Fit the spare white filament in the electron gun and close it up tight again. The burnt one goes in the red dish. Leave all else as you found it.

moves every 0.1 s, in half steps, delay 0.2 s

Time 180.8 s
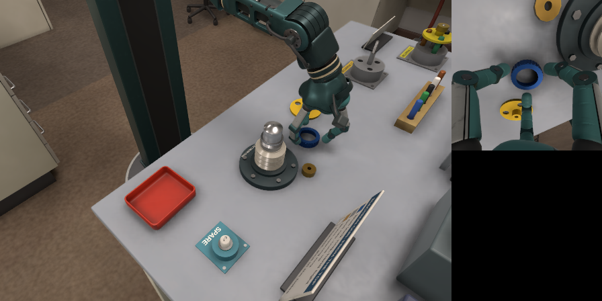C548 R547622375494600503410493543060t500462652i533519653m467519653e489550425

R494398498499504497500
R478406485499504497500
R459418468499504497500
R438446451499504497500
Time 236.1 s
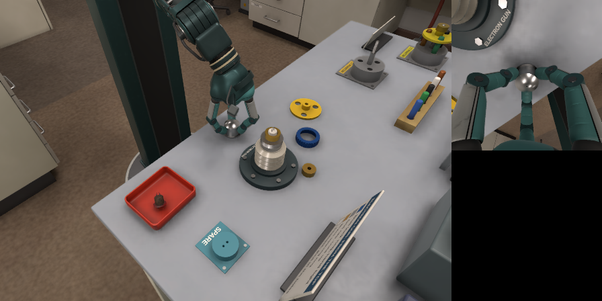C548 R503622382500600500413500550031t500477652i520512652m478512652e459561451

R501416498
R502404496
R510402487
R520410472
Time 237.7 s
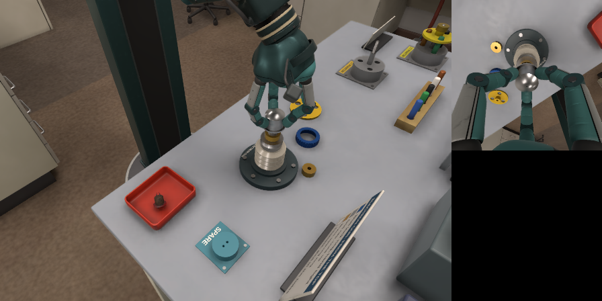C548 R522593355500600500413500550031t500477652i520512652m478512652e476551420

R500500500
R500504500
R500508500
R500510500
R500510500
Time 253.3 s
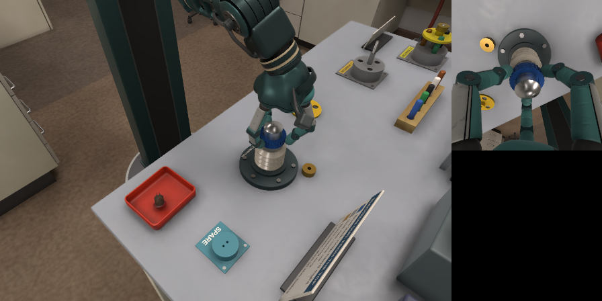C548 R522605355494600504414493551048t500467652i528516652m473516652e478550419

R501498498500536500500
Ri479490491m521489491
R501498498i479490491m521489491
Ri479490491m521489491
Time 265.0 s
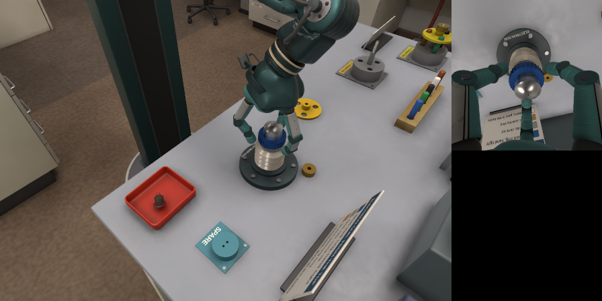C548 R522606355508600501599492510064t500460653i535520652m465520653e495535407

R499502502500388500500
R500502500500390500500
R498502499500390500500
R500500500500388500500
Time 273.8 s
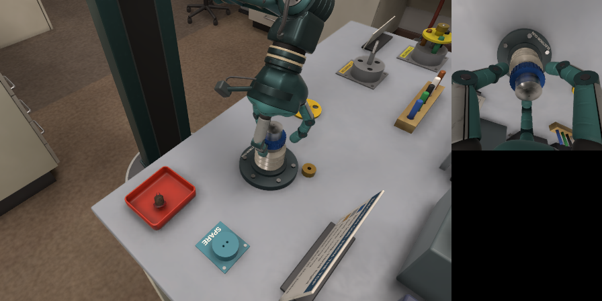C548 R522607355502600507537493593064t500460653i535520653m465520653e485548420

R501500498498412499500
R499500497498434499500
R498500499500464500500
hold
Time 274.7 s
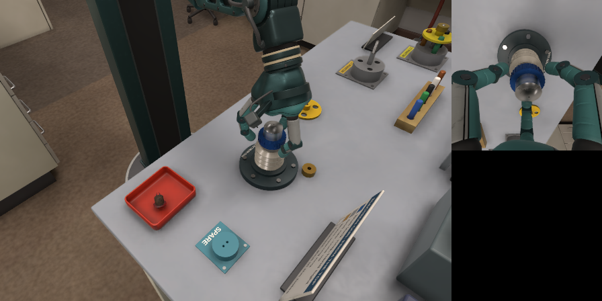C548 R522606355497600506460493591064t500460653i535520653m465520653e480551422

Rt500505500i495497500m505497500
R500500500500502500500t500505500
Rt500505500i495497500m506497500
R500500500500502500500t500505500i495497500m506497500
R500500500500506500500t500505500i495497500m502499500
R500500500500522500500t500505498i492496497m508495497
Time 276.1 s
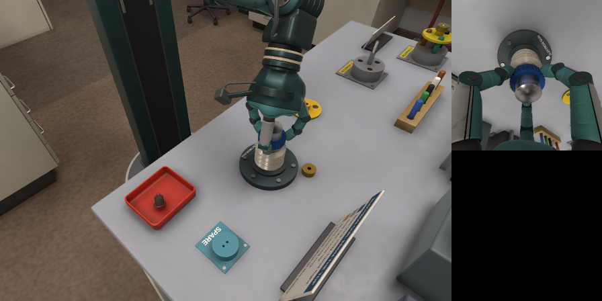C548 R522607355504600506546493589047t500469652i528516652m472516652e487547419

R502498501500610500500
R504498502500610500500
R504498502502610501500
R504498500503610499500
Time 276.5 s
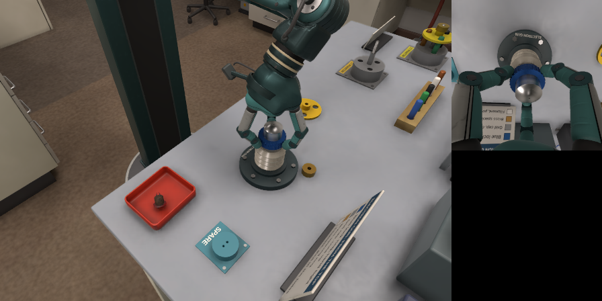C548 R522607355507600502595493531047t500469652i528516652m472516652e494539411

R503498499501608498500
R503498499501608498500
R503498499501610498500
R503498499501612498500
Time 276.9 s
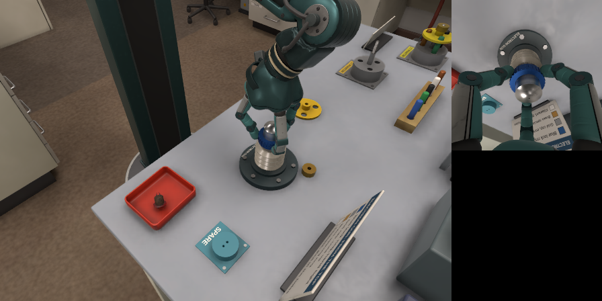C548 R522607355506600496585493448047t500469652i528516652m472516652e498524398

R503498497501612498500
R503498497501612498500
R503498497499610497500
R502498496499610497500
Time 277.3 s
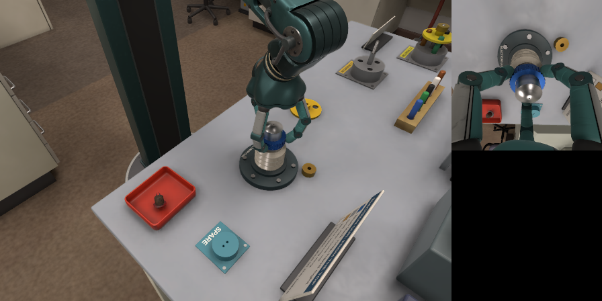C548 R522607356501600493523493403047t500469652i528516652m472516652e493524395

R502498496499610497500
R502498496499612497500
R500498496498610499500
R499498497498610499500
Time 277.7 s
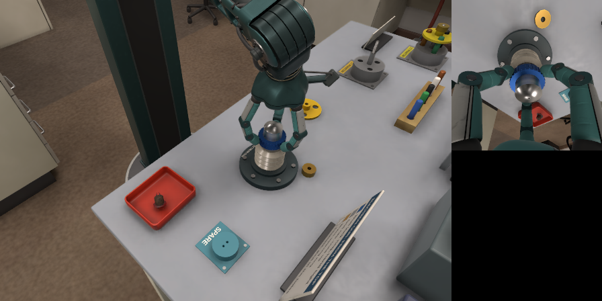C548 R522607356496600494457493410047t500469652i528516652m472516652e487534400

R499498497498610499500
R499498497499612497500
R499498497498610499500
R498498499498592499500
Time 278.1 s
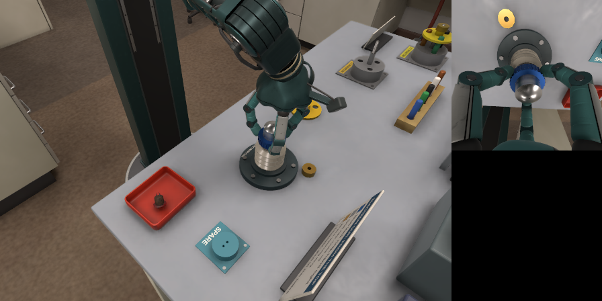C548 R522607355492600499404492474047t500469652i528516652m472516652e479546412

R498498499498570499500
R498498499498556499500
R498498499498550499500
R498498499498540499500
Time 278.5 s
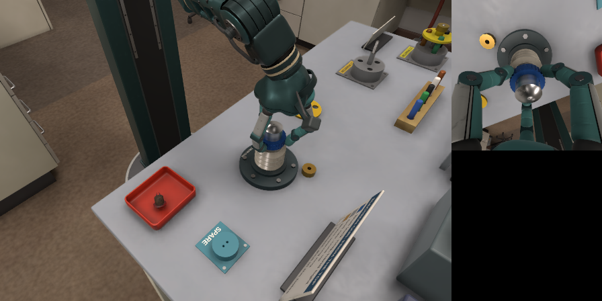C548 R522607355493600503405493531047t500469652i528516652m472516652e478550418

R500498500500484500500i463480478m536480478
hold
hold
Rm535481479
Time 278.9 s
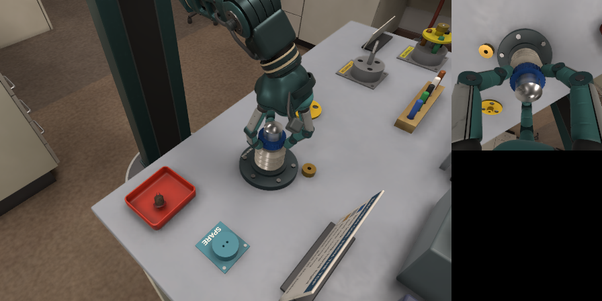C548 R522607356494600503407493536047t500469652i529517652m473515652e478550418

hold
R499500497500502500500
R499500497500508500500
R499500497500514500500
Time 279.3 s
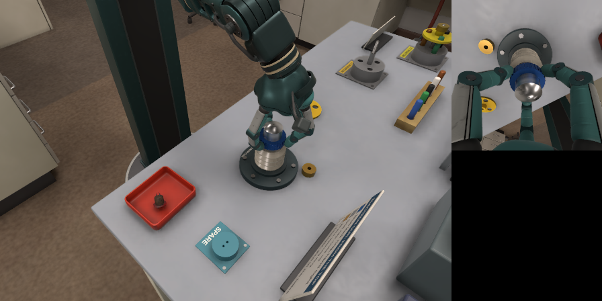C548 R522607356494600503408493537047t500469652i529517652m473515652e478550418

R501500498500518500500
R501500498500514500500
R499498497500508500500
Ri463479477m535481479
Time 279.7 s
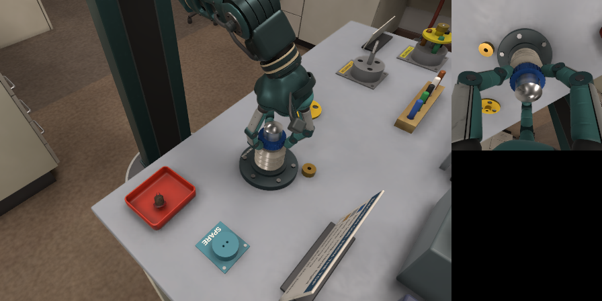C548 R522607356494600504411493545047t500469652i529517652m473515652e478550419

Rm535481479
Rm535481479
Rt500515495i479488492m519490492
Rt500501500i499500500m501500500
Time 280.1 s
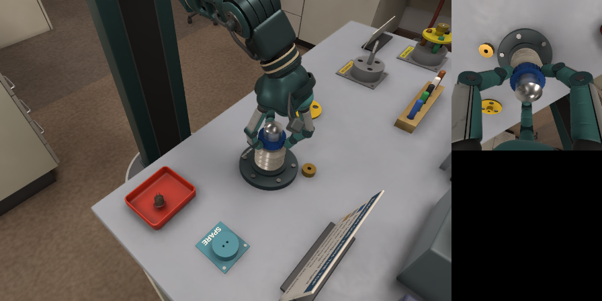C548 R522607356494600504412493546047t500469652i529517652m473515652e478550419

R499496497t500499500i501500500m499500500
Rt500499500i501501500m499501500
Rt500499499i501501499m499500499
R500498500t500498500i502501500m499500500
R500492500t500491500i507504500m493504500
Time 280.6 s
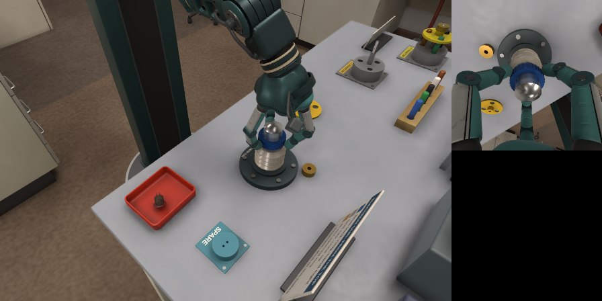C548 R522607355494600504412493548052t500466652i530518653m470517653e478550419

R499484502t500486500i511506500m486508499
R499470502496500498500t500483500i514508500m483510499
R499456502492498494500m489507500
R498438506487496490500m495503500
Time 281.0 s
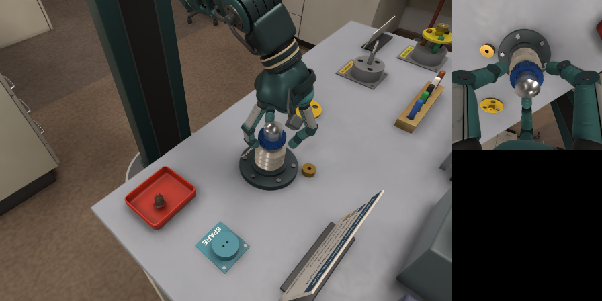C548 R522603355495600503413494548077t500453652i540523653m459524652e478550419

R492422514480494485500
R479418530476492484500
R463430552475492483500
R455444568476492484500
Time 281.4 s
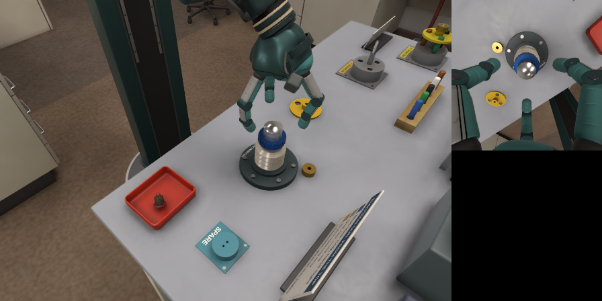C548 R521588358504599489411509545090t500447652i546526653m454527652e473555426

R453454572478492485500
R460464561481494488500
R471476544486496492500
R483486525493496495500
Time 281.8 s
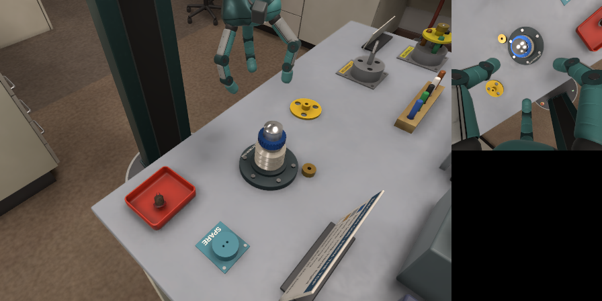C548 R513579369515596475411524538090t500447652i546526652m454527652e465560440

hold
hold
hold
hold
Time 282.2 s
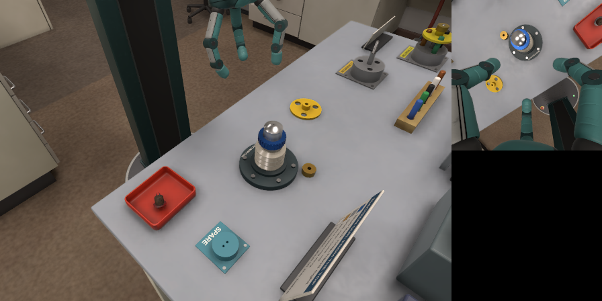C548 R510576374519594471411529535090t500447652i546526652m454527652e460561448

R499500502
hold
hold
hold
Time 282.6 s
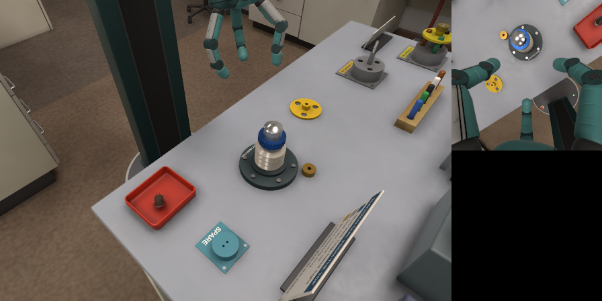C548 R510576374519594471411528535090t500447652i546526652m454527652e461561448

hold
hold
hold
hold
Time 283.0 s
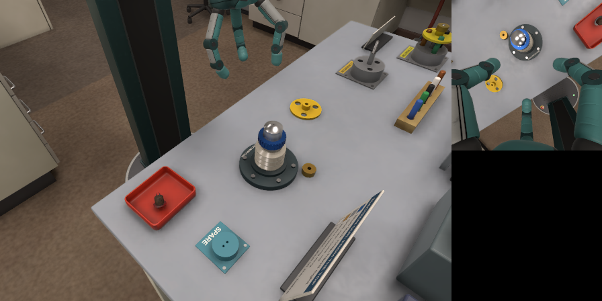C548 R510576374519594471411528535090t500447652i546526652m454527652e461561448

hold
hold
hold
hold
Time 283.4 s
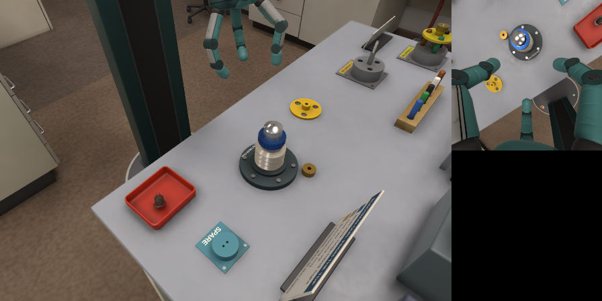C548 R510576374519594471411528535090t500447652i546526652m454527652e461561448

done
